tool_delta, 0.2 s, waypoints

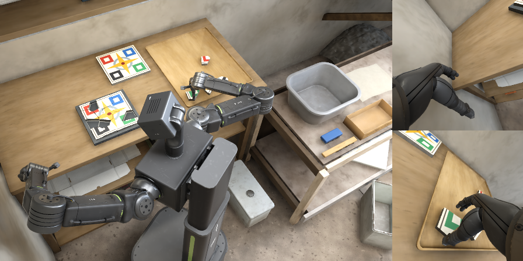R 67 1445 1309, 0 100 0, -12 0 99, 70, tips 13 -2 105, 20 81 106, 5 81 105, -8 34 55, -18 32 50. L -550 1381 754, 0 100 1, 77 0 -64, 79, tips 13 7 104, 20 -85 106, 5 -85 105, -8 -34 55, -18 -33 50. Base. Camera 1492, 5 80 59, 100 -6 0

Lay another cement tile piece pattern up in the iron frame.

R499501508500500500496t500503500i500497500m500496500r500500500l500500500 L500500500500500500499t500501500i500501500m500500500r500500500l499500499
